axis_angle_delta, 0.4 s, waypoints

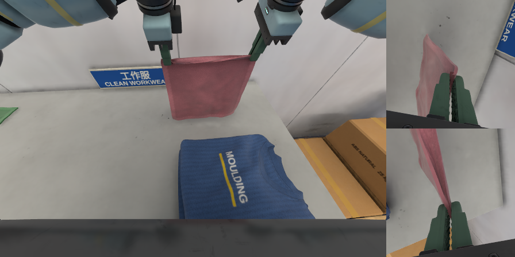R 597 -174 1100, 33 3 -94, 94 8 33, 5. L 573 71 1100, 34 2 -94, 94 8 34, 5. Base. Head 0 52. Camera 203 -1 1265, 61 0 -79, 0 -100 0

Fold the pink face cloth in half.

right position: -0.1 0.0 0.1; rotation: -0.30 -0.85 -0.44 0.2; gripper: 0.0
left position: -0.1 0.1 0.0; rotation: 0.12 -0.68 0.73 0.2; gripper: 0.3
base: -1.1 3.8 0.3
